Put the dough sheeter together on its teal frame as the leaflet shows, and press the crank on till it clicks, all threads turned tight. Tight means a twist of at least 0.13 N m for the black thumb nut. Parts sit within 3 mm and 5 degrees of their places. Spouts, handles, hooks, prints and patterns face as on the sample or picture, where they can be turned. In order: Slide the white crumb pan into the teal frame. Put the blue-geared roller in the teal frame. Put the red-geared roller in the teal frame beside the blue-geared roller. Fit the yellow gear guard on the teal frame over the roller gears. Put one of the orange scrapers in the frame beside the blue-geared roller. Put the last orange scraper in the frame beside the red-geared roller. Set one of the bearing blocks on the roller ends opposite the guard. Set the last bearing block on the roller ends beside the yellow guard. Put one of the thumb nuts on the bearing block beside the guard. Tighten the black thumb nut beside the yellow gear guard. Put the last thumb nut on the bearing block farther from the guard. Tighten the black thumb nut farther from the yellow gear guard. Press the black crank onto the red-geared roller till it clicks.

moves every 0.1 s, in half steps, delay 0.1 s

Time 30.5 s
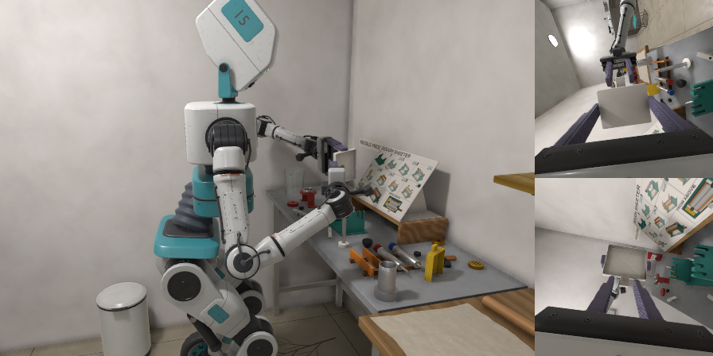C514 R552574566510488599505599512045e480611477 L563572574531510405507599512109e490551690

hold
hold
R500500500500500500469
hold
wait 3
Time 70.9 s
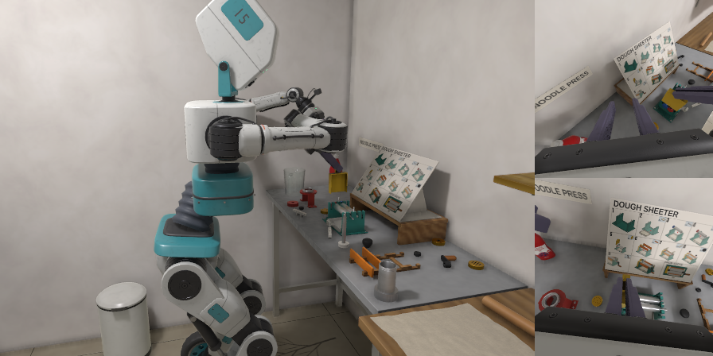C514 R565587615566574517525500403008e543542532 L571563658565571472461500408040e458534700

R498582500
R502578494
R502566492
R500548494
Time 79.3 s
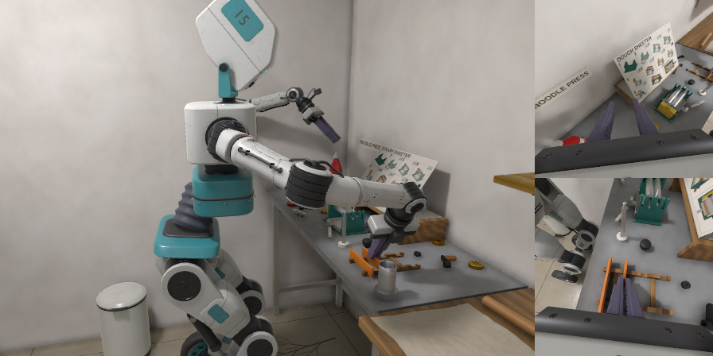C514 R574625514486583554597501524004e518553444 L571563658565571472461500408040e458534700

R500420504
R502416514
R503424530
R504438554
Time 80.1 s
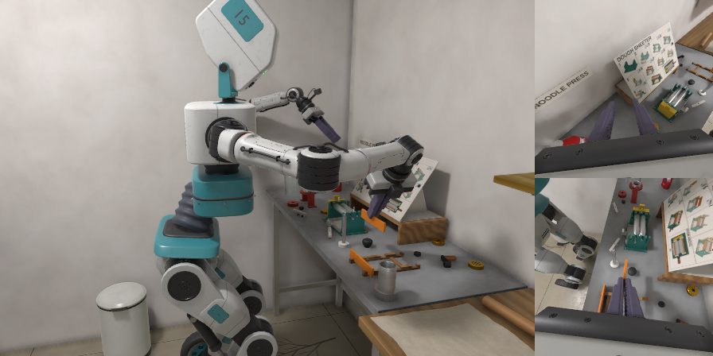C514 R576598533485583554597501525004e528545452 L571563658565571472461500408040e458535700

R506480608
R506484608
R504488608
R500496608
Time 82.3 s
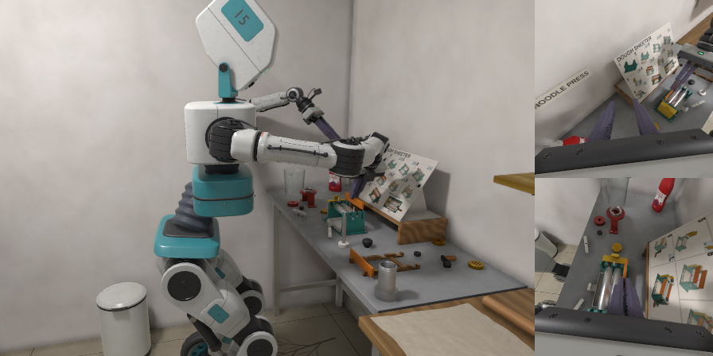C514 R576606596487583555597499525004e547549494 L571563658565571472461500408040e458534700

R500512500
R500512500
R500512500
R500510500
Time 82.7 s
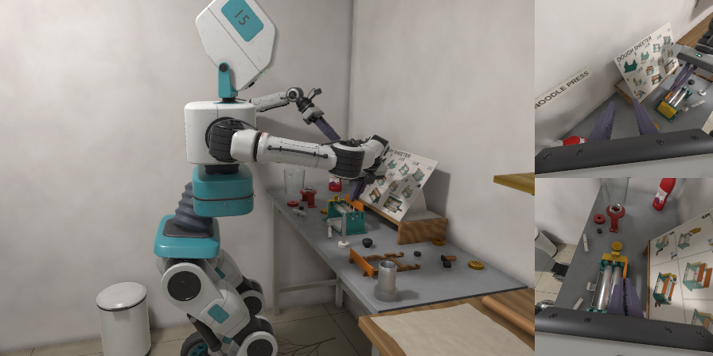C514 R576608596487583555597499525004e547551494 L571563658565571472461500408040e458534700

R500510500
R500512500
R500512500
R500510500
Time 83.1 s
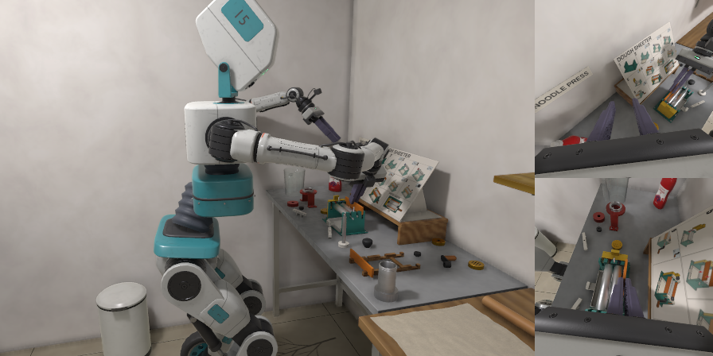C514 R576611596487583555597499525004e547552495 L571563658565571472461500408040e458534700

R500510500
R500512500
R500512500
hold
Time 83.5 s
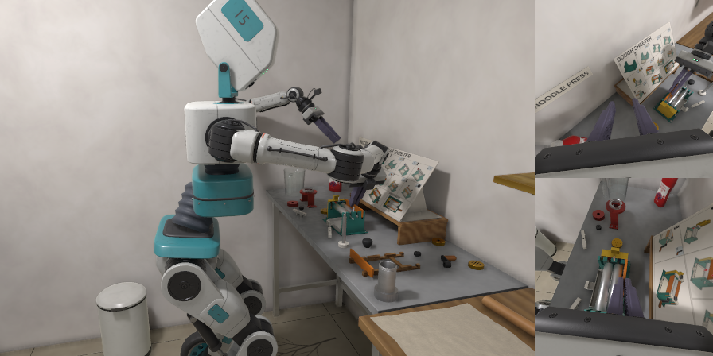C514 R576614596487583555597499525004e547553495 L571563658565571472461500408040e458534700

hold
R500502498500500500510
R500502498500500500505
hold
hold
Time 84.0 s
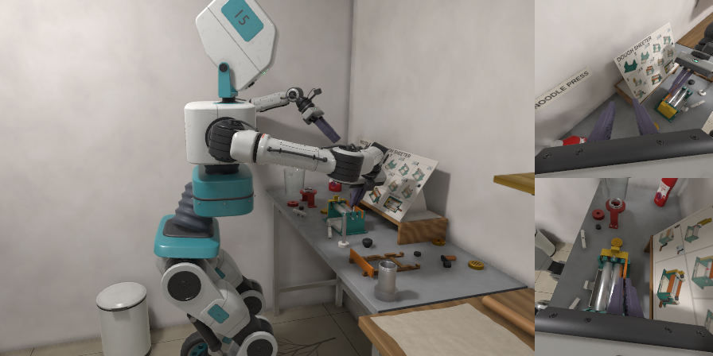C514 R576614596487582555597499525008e547553495 L571563658565571472461500408040e458534700

hold
R498504500
R498502500
R500490498
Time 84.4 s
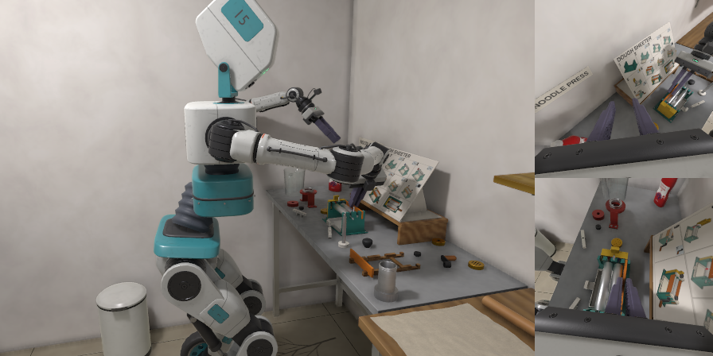C514 R576614596487582555597499525009e547553495 L571563658565571472461500408040e458534700

R502470496
R502438494
R502416490
R503408484
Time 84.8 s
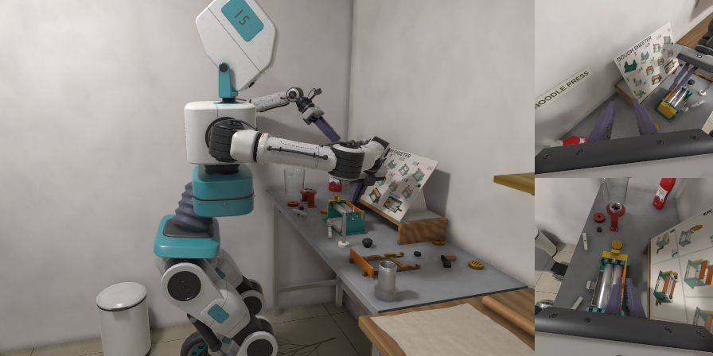C514 R576607595487582555597499525009e547550493 L571563658565571472461500408040e458534700

R501414476500500500519
R497430462e497460468
R496448446
R495470428
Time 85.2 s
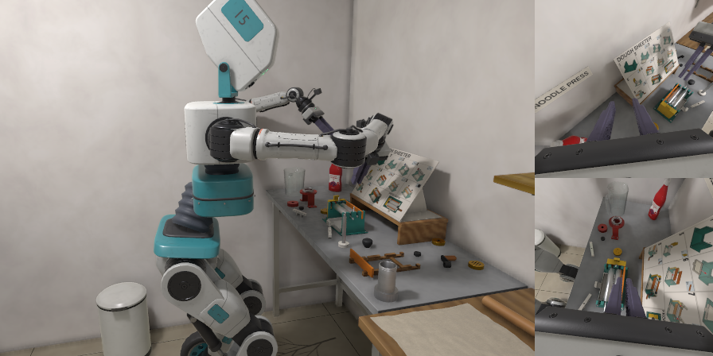C514 R576587588487583555597498525009e546539485 L571563658565571472461500408040e458534700

R491488416500500502500
R489500406
R488508399
R488514397
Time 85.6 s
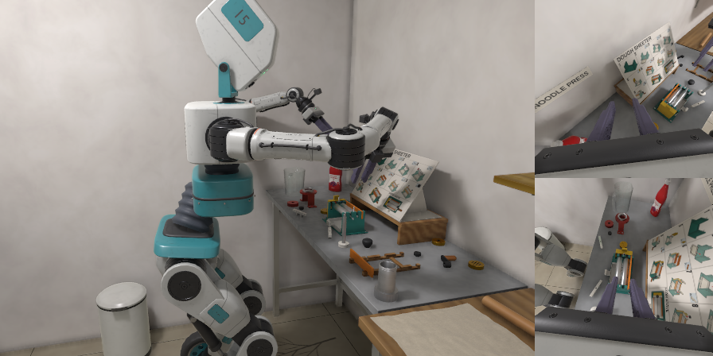C514 R575585572487582555597499524028e542540473 L571563658565571472461500408040e458534700

R488518397
R488522399498500502500
R487526401
R489528404e450500442
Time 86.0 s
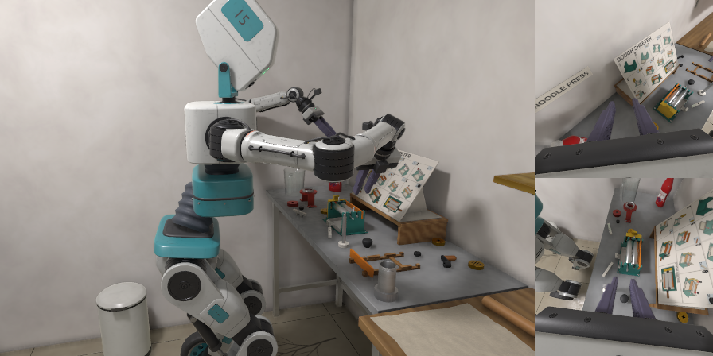C514 R571589547487583555597499524028e529543452 L571563658565571472461500408040e458534700

R489532404
R489536404
R489540404
R489540404
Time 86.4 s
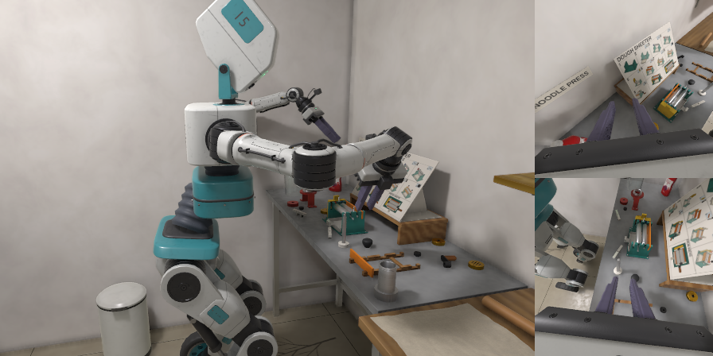C514 R569596525487583555597499524028e517544441 L571563658565571472461500408040e458535700

R489540408
R491542422
R492542438
R495542464
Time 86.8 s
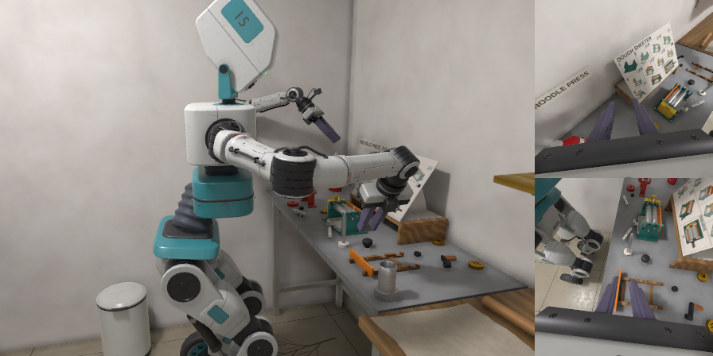C514 R567604508487583555597500524028e509545436 L571563658565571472461500408040e458535700

R499540484
R500530496
R502516500498500500500
R500508500
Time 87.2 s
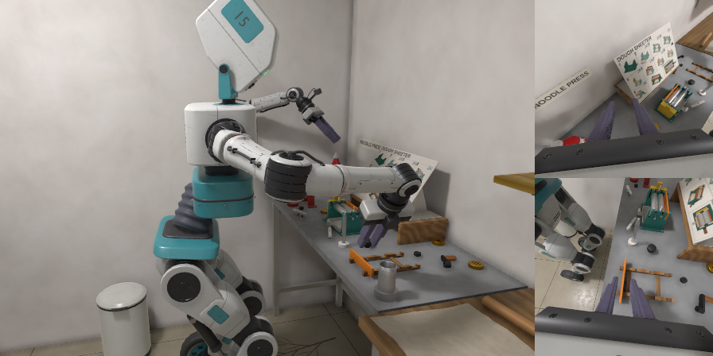C514 R566612503486583555597500524028e507547435 L571563658565571472461500408040e458535700

R500502500
hold
hold
R500508506
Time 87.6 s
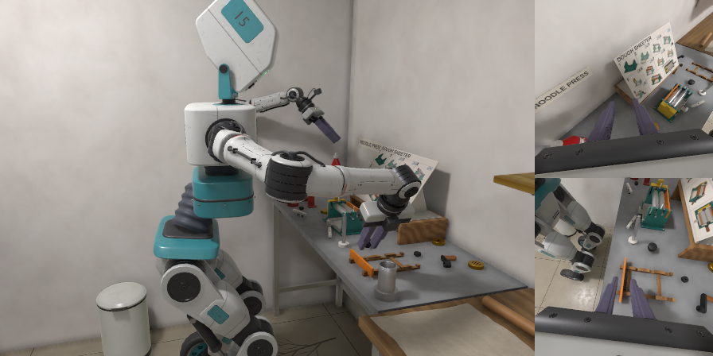C514 R566613503486583554597500524028e507547436 L571563658565571472461500408040e458535700

R498518512
R493530520
R493536524
R493536522e508506506
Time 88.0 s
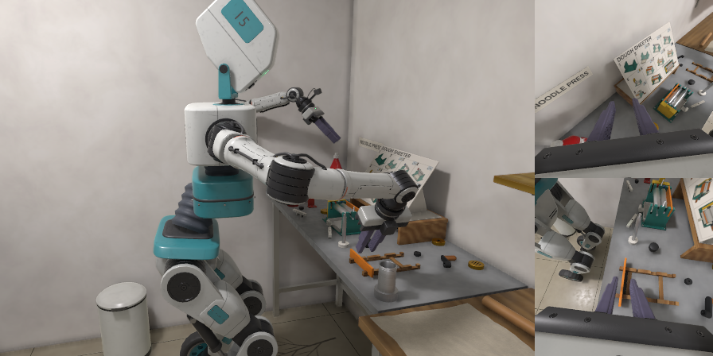C514 R565618506486583554597500524028e508548436 L571563658565571472461500408040e458535700

R495530518e508504506
R495526516e510502506
R498522514e506506504
R500512510
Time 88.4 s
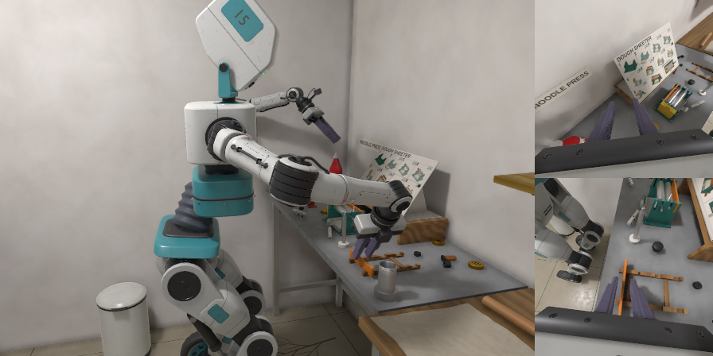C514 R564625510486583554597500524028e510549438 L571563658565571472461500408040e458534700

R500508504
R500504502
hold
hold
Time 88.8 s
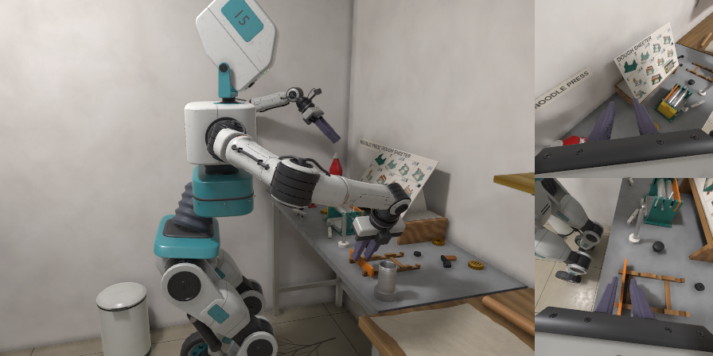C514 R564626511487583554597500524028e511550438 L571563658565571472461500408040e458534700

R500500500500500500472
hold
hold
hold
hold
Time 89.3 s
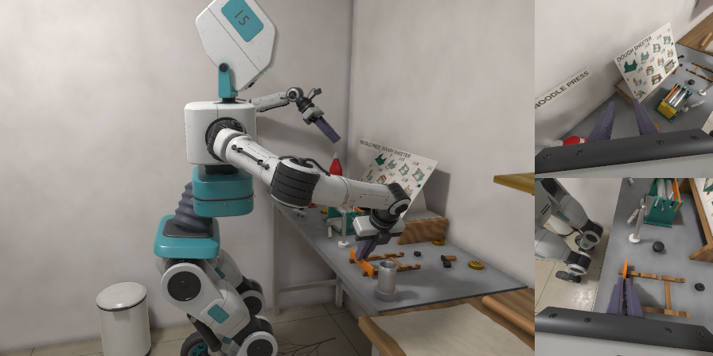C514 R564626511487583554597500524005e511550438 L571563658565571472461500408040e458534700

hold
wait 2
R500486500
R500466500
R500438500
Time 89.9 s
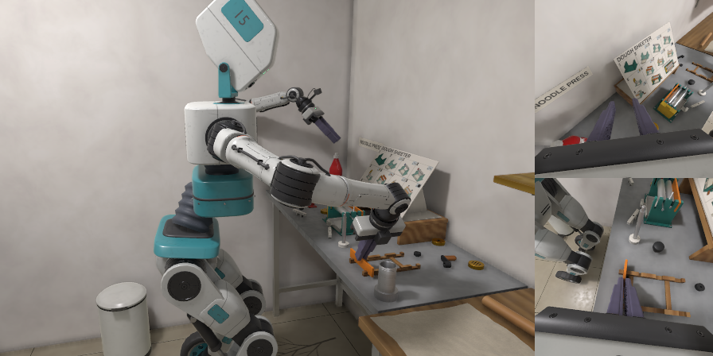C514 R564625511486583554597500524004e511550438 L571563658565571472461500408040e458534700

R500416500
R500404498
R498400502
R500402512
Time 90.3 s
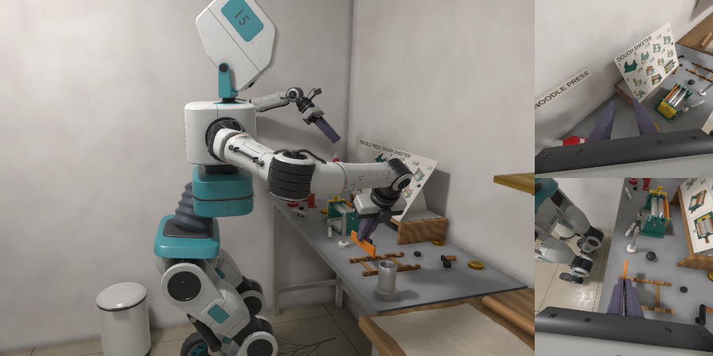C514 R564608511487583554597500524004e509546436 L571563658565571472461500408040e458534700

R499410522
R499426540
R498438560e533482519
R497454578
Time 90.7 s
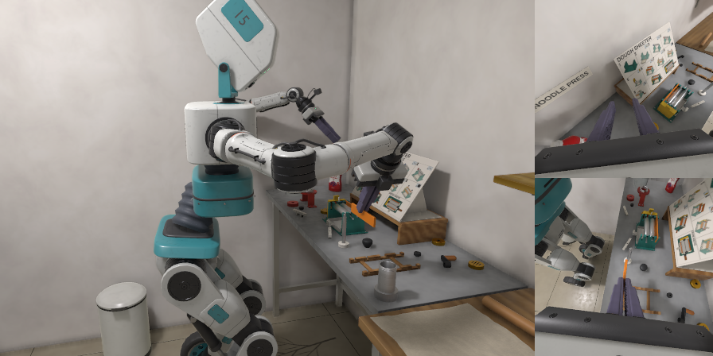C514 R564589516487583554597500524004e511542438 L571563658565571472461500408040e458534700

R497466592
R497478598
R498484602
R496494604
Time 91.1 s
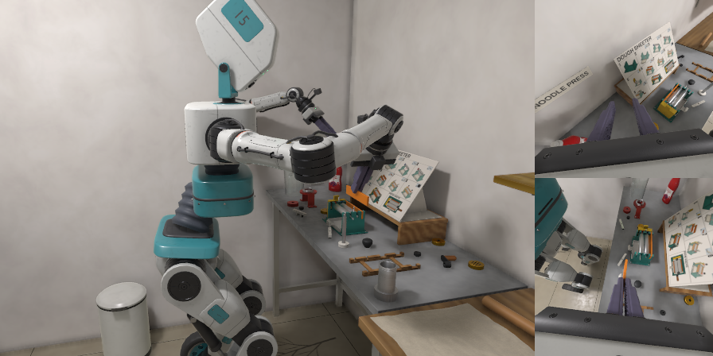C514 R563580538486583554597500524004e525539448 L571563658565571472461500408040e458535700

R494502604e552496556
R494508602e548492564
R496510602
R496512604
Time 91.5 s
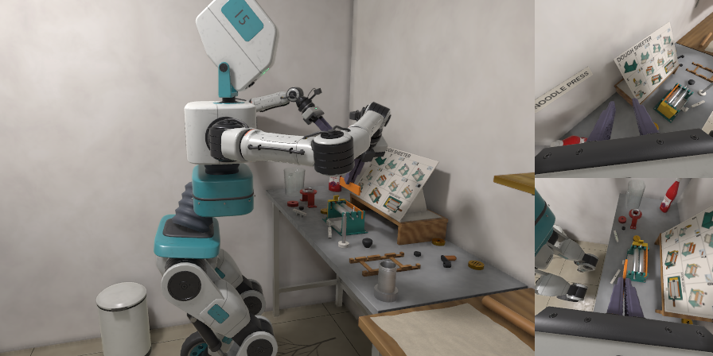C514 R562581558486583554597500525004e534539458 L571563658565571472461500408040e458534700

R494512602
R497516596
R497522586
R496532570
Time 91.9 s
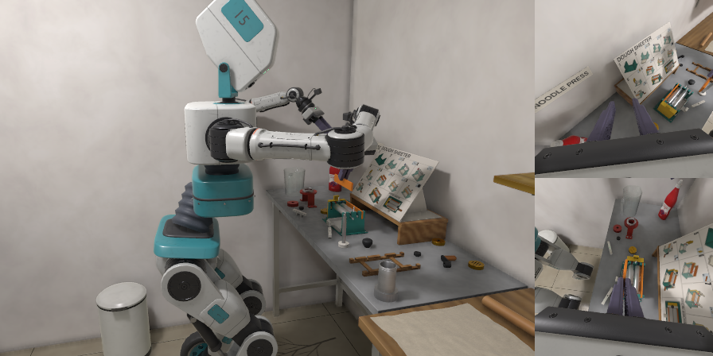C514 R562584583486583554597500525004e545539479 L571563658565571472461500408040e458534700

R498540552
R499552530
R500560514
R500558504e500522504
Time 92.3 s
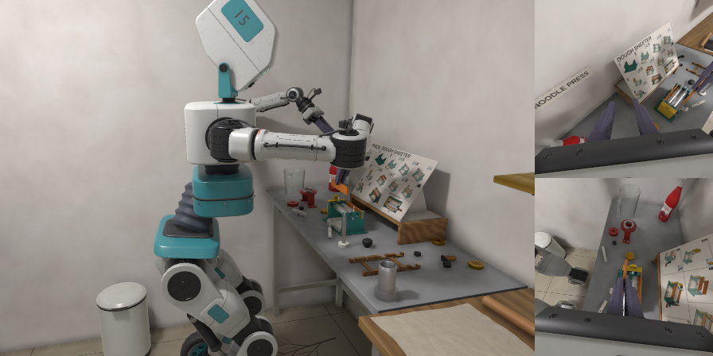C514 R561593592486583554597500524004e546543485 L571563658565571472461500408040e458534700

R500550500
R500536498
R500522498
R500510498
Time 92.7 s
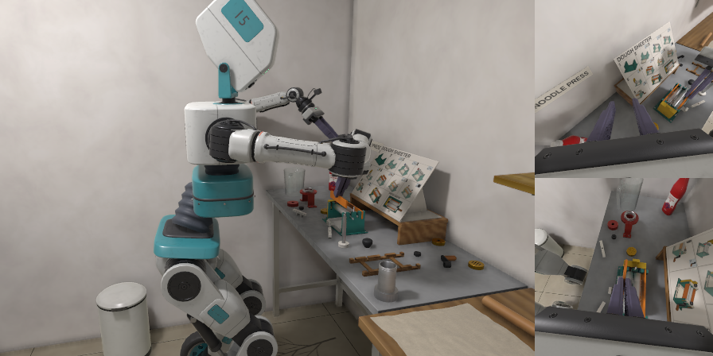C514 R561604593486583554597500524004e546547485 L571563658565571472461500408040e458535700

hold
hold
hold
R500502500
R500506500
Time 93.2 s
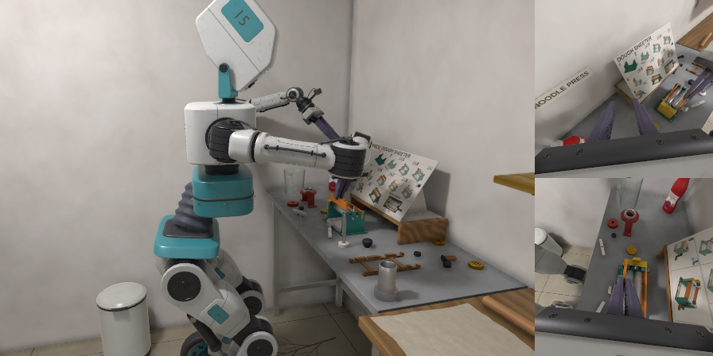C514 R561605593486583554597500524004e546548485 L571563658565571472461500408040e458535700

R500510500
R500510500
R500510500
R500510500
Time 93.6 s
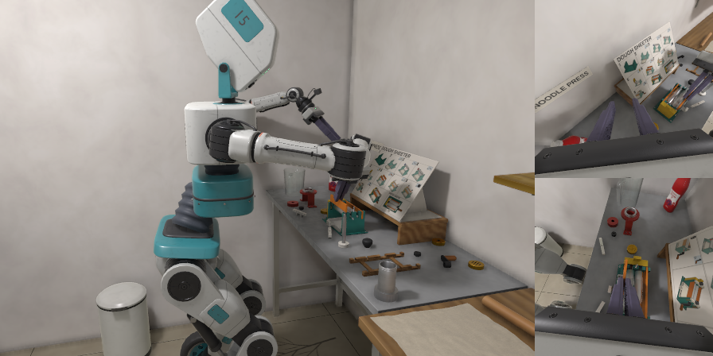C514 R561607593486583554597500524004e546549485 L571563658565571472461500408040e458535700

R498510500
R500512500
R500512500
R500512500
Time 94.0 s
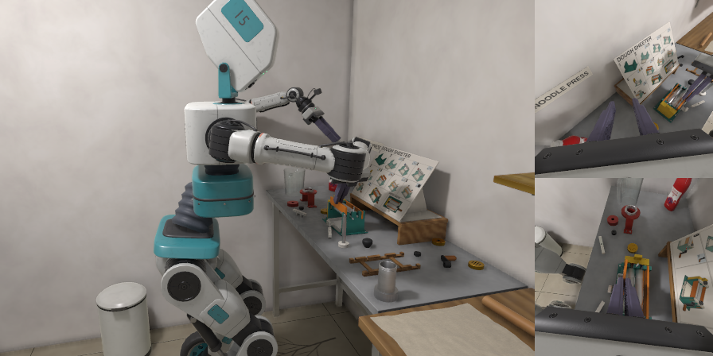C514 R561610593486583554597500524004e545551485 L571563658565571472461500408040e458535700

R500512500
R500510500
R500510500
R500512500
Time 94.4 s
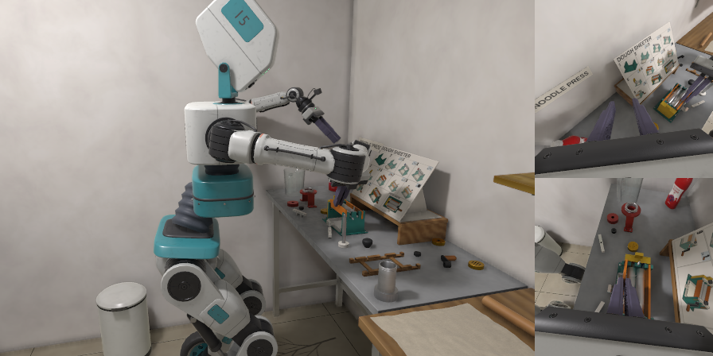C514 R561612593486583554597500524004e545552485 L571563658565571472461500408040e458535700

R500512500
R500508500
hold
hold
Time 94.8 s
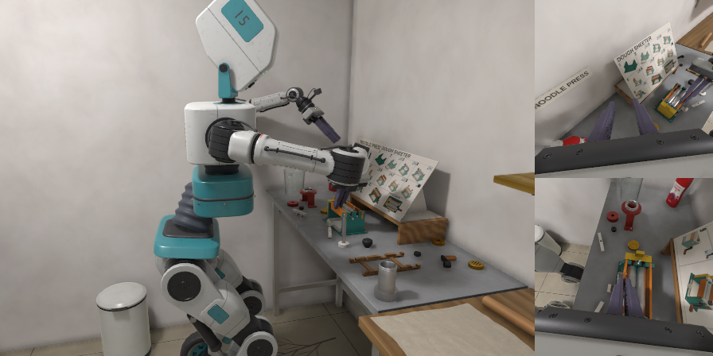C514 R561614593487583554597500524004e545553485 L571563658565571472461500408040e458535700

R500502500500500500510
R500502500500500500505
hold
R502504498
hold
